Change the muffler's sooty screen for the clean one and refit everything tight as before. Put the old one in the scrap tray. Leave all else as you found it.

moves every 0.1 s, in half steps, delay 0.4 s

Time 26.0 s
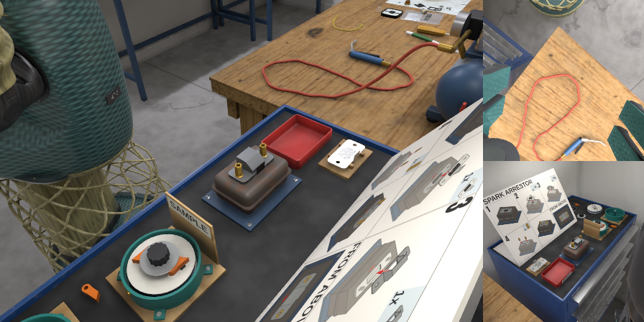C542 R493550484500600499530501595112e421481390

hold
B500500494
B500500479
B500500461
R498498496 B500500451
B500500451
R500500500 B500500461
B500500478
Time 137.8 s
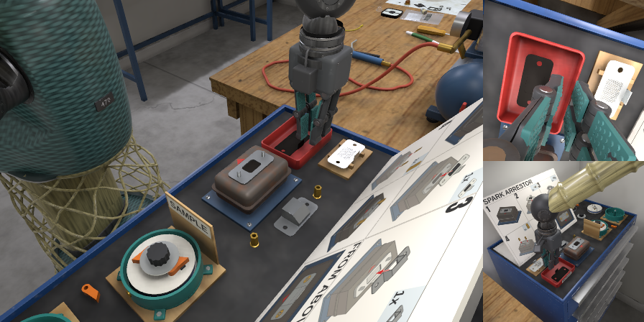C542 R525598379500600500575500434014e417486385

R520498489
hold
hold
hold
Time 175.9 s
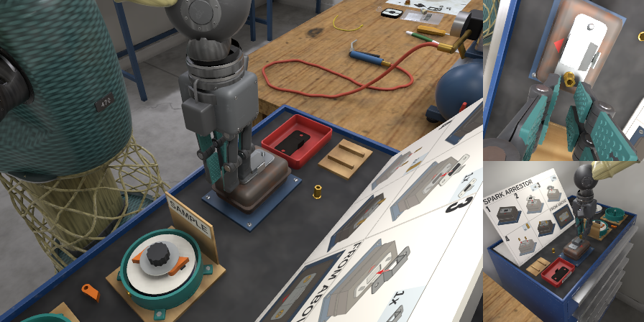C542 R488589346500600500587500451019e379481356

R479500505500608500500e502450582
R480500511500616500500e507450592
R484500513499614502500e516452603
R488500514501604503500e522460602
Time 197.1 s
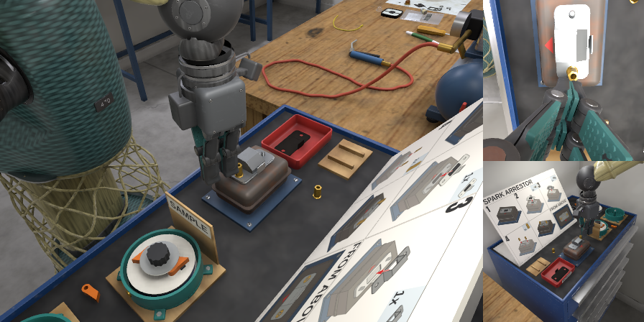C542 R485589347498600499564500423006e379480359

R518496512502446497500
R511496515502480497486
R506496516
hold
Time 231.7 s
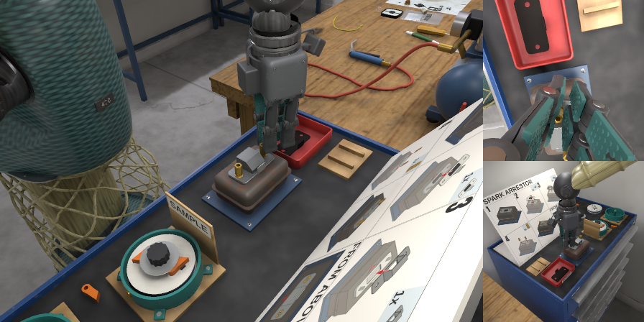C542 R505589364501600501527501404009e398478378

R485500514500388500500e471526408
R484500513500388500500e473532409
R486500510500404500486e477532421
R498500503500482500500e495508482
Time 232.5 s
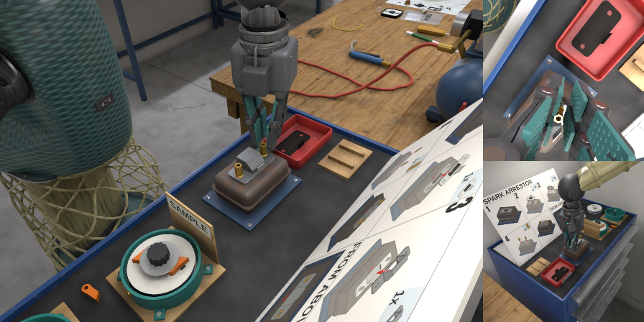C542 R502589367501600500597499476009e391485357

R507500483499610502500e529480592
R502500489497570501500e520486562
Re508494530
hold
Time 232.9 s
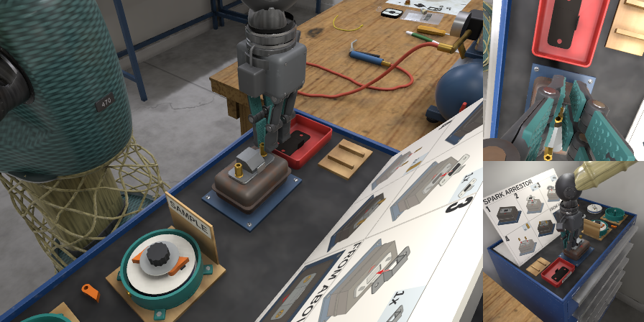C542 R504589366500600501563501423009e395480369

hold
R496500509500456500510
R493500517500410500505e477514428
R488500518500390500500e473522409
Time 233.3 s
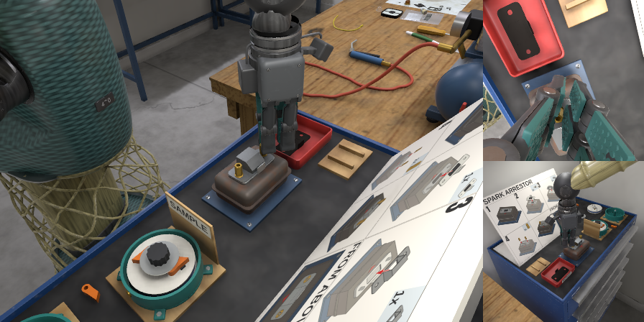C542 R505589363501600500518500402009e399478381

R485498514500388500500e471526408
R484498513500388500500e473532409
R484500509500404500486e478532422
R497500501500482500500e499506484
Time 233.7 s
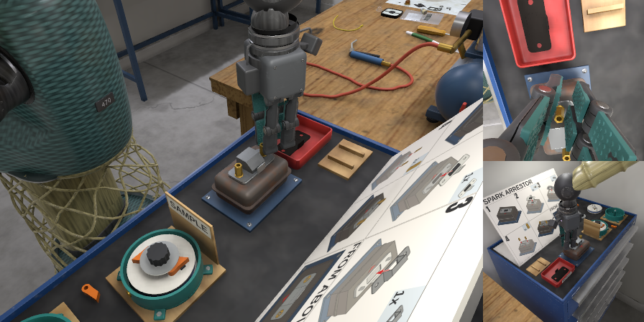C542 R505589365501600500549500413019e396479374

R509500497502568501500
R517500492502608501500e528470582
R515500489502616501500e530474591
R511500484500618500500e531476596
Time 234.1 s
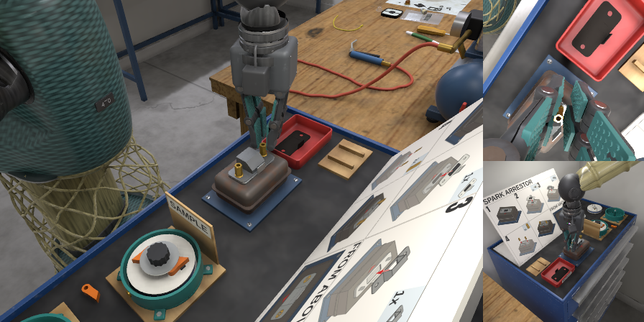C542 R502589367501600500597499475010e390485356

R507500483499608502500e530480591
R503500488497570501500e520488562
R499500497497520501510
R497500508497460501505
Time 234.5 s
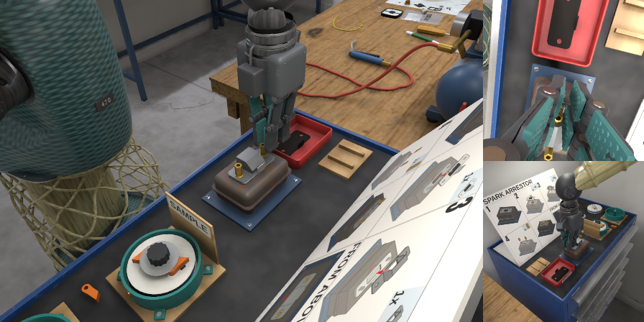C542 R504589365501600501563501422009e395480369

R493500517497412501500e479514435
R490500518500392500500e472522413
R485500514500390500500e471526408
R482500512500388500500e471530408
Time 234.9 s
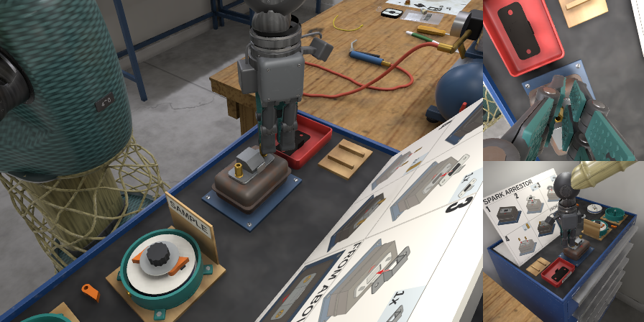C542 R505589363501600500519500402009e398478381

R484500509500404500486e477530421
R499500502502482501500e497508483
R509500497502566501500
R516500494502608501500e527470584
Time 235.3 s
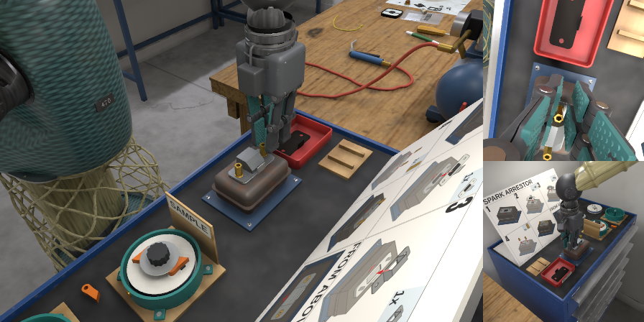C542 R503589366500600500580500440014e393482364

R515500489500616500500e528472590
R513500485500616500500e531476596
R509500484499608502500e529480592
R503500488497570501500e520488562
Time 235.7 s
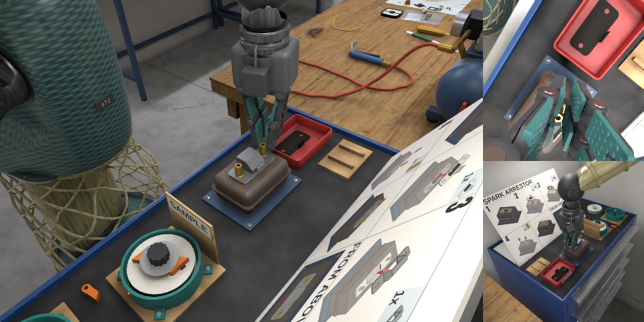C542 R503589367501600500589500455009e392483360

R499500497497520501510
R497500508498460499505
R494500515498412499500e478512434
R489500516500390500500e473522411
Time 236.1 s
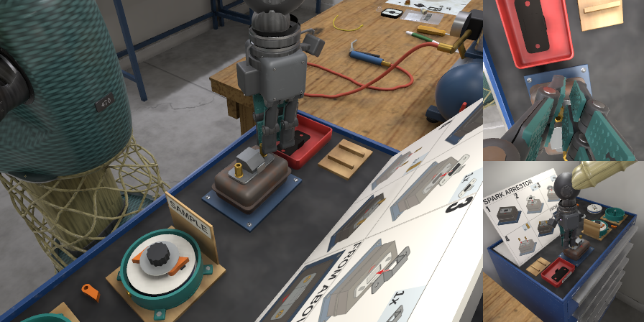C542 R505589364500600501528501404009e398479378

R485500514500388500500e471528408
R484500513500388500500e473532409
R484500509500404500486e478530422
R497500501500482500500e497506483
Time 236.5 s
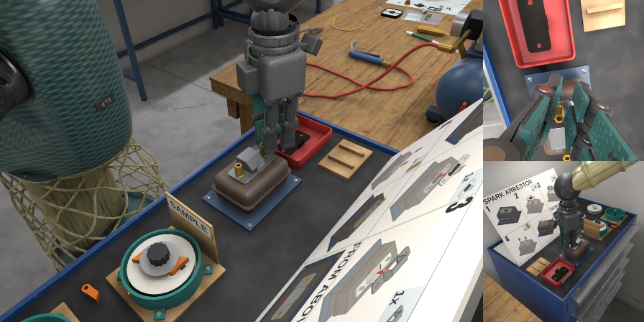C542 R505589365501600500548500412014e396479374

R509500497502566501500
R515500493502606501500e527470584
R515500489499616502500e529472592
R511500484499618502500e532476595
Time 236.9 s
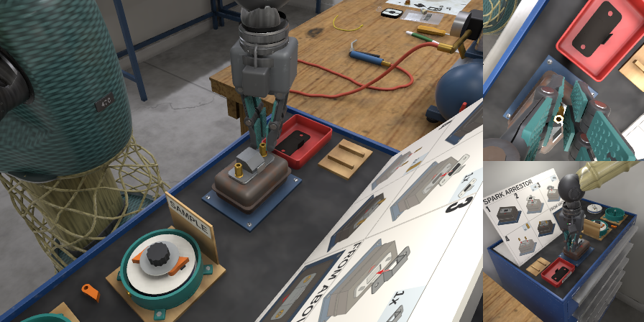C542 R502589367501600500597499475010e391485355

R507500483499610502500e529480592
R503500488497570501500
hold
R498498499498506499500
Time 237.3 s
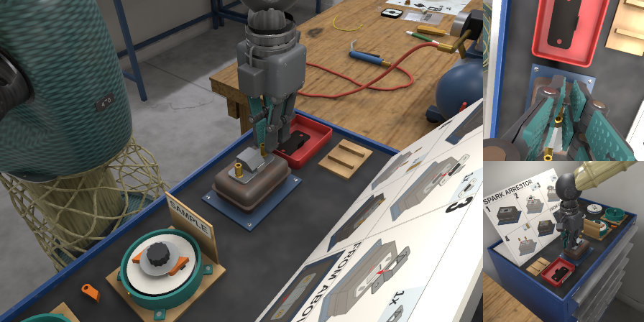C542 R504589366500600501563500423009e395481369

hold
R500500500500502500500
R499500502500494500510
R496500509500454500505
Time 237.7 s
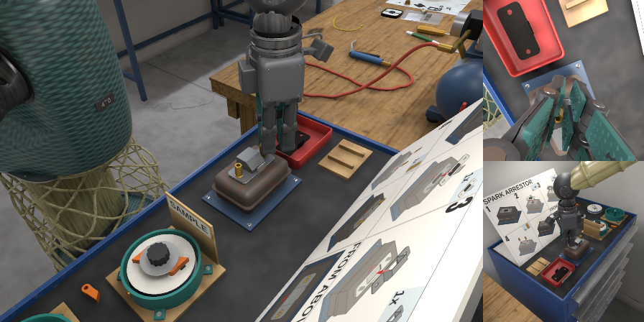C542 R505589363500600500517500402009e399478381

R494500515499412502500e478514429
R489498516500392500500e473522409
R487500515500388500500e471526408
R483500515500388500500e473532409
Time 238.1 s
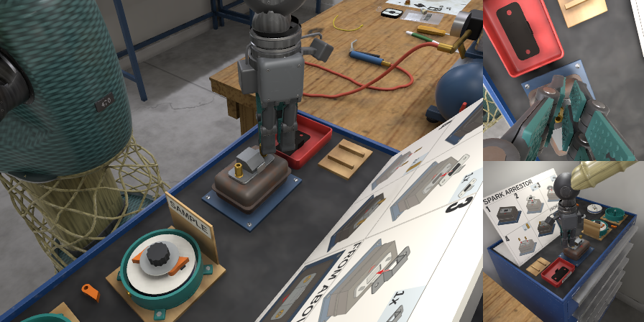C542 R505589364501600500523500403018e398478379

R484500509500404500486e478532422
R497500501500482500500e494508484
R509500497502566501500
R516500491502608501500e527470584
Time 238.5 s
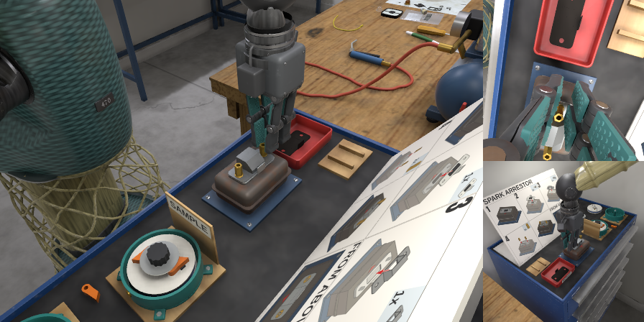C542 R503589366500600500580500441014e393482364

R515500489502616501500e530470591
R511500484500616500500e529474595
R507500483497608501500e529480592
R502500489497570501500
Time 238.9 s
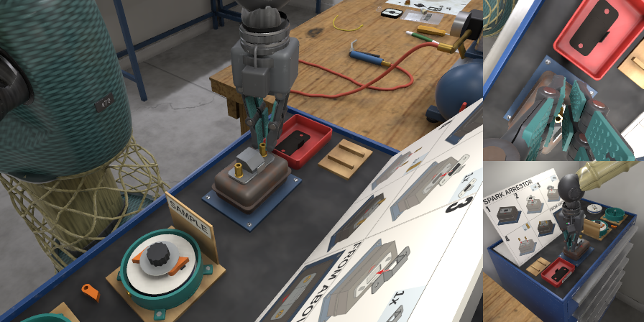C542 R503589367501600500589500455009e392484360

R499500497497520501510
R497500508499460502505
R494500515499414502500e479512432
R489500516498392499500e471520412
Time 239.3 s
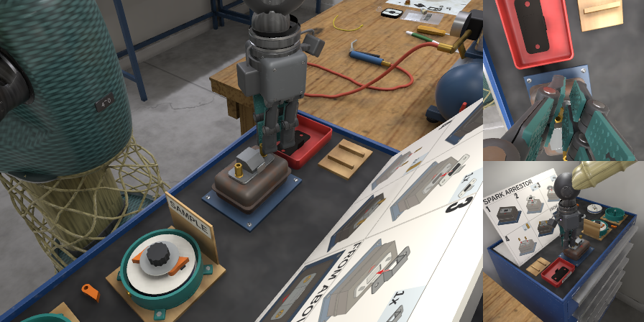C542 R505589364501600501528501404009e398479378

R485500514501388498500e470526409
R483500515500388500500e473532409
R484500509500404500486e478532422
R497500501502482501500e497508483
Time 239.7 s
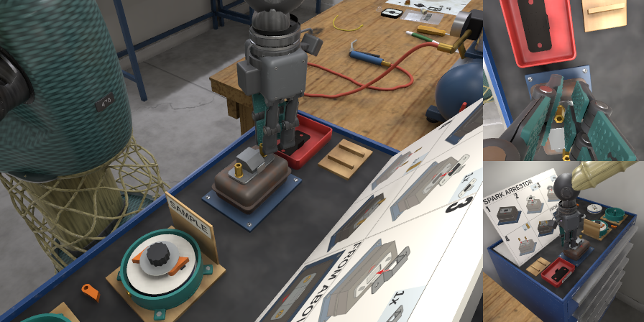C542 R505589365500600500549500413014e397479374

R509500497502568501500e517480550
R516500491502608501500e525470583
R513500487500616500500e529470592
R511500484499618502500e531474596
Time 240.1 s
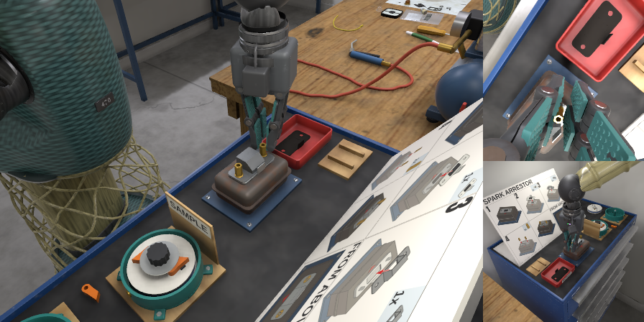C542 R502589367501600500597499475010e391485355

R507500483499608502500e530478594
R502498489497568501500e519488564
R499498497497520501510
R497500508497460501505
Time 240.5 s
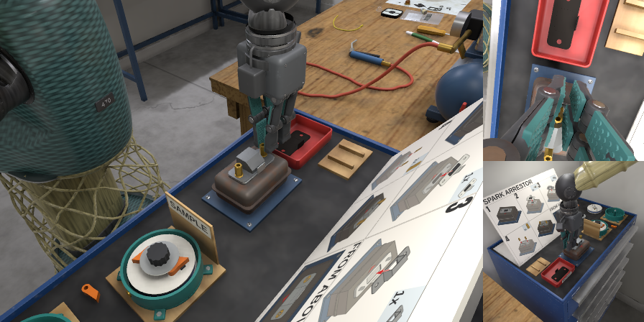C542 R504589366501600501563500422009e395481368

R493500514498414499500e478512434
R489500516500392500500e471520412
R485498514500390500500e472526410
R484500513500388500500e475532410
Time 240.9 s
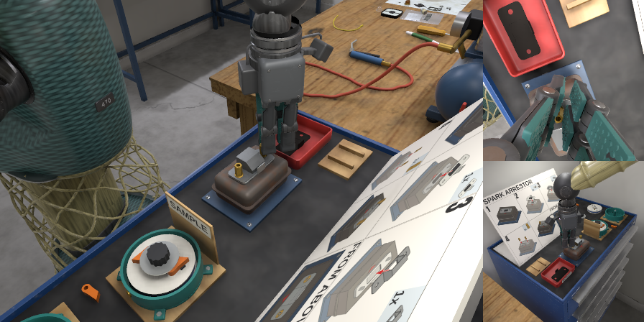C542 R505590363500600500519500402015e398478380

R484500509500404500486e478532422
R497500501500482500500e497508483
R509500497502566501500
R516500491502608501500e527470584
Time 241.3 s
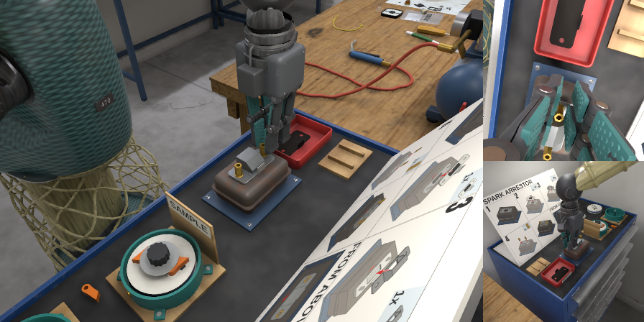C542 R503589366500600500580500440014e393482364

R513502487499618502500e529472592
R511502484499616502500e531474596
R507500483499608502500e529478592
R502500489497570501500
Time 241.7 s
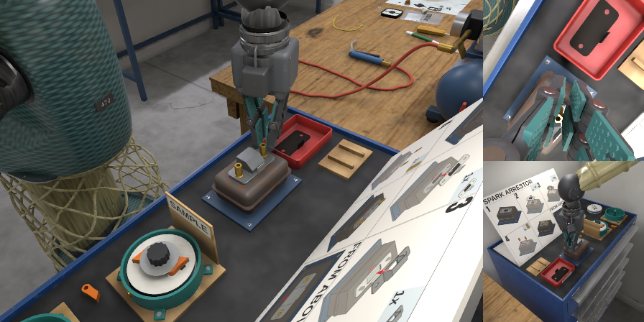C542 R503589367501600501590500456009e392484359

hold
R498500499
R498500499500504500500
R499500502500496500510
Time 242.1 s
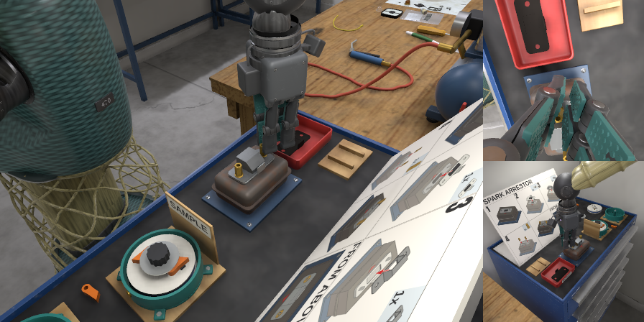C542 R505589363500600501522501402009e398478380

R496500509500456500505
R493500514500412500500e477514428
R489500516500392500500e471522408
R485500514500388500500e471528408
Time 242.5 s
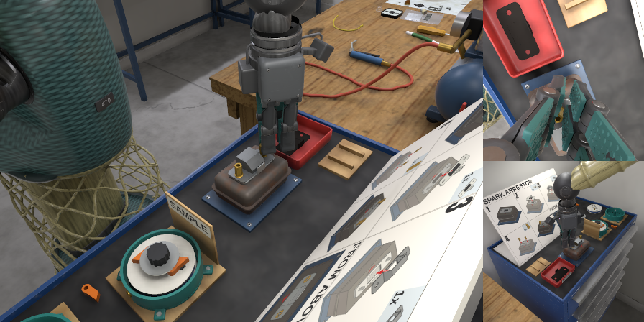C542 R506589363501600500517500401009e399478381

R484500513500388500500e473534409
R484500509500402500486e478532422
R497500501500482500500e497506483
R509500497502568501500
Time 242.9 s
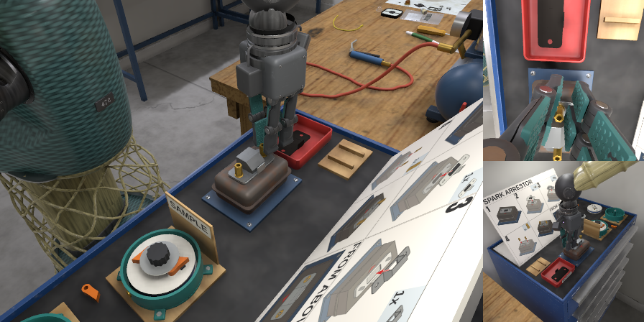C542 R504590366500600500566500425014e395481368

R517500492502608501500e525470583
R515500489502616501500e528472590
R511500484500616500500e529474595
R507500483497608501500e527478591
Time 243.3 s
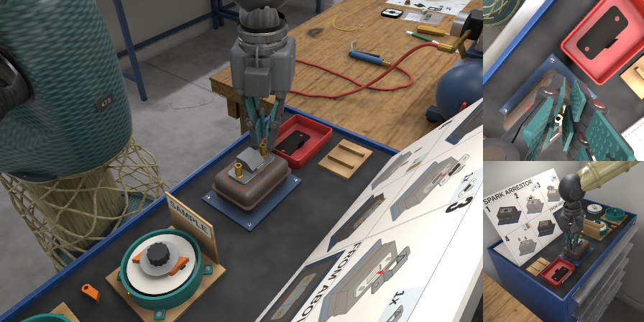C542 R502589367501600500596499471009e391485356

R503500488497570501500e520488562
R499500497497518501510
R497500508497458501505
R494500515497414501500e479514435
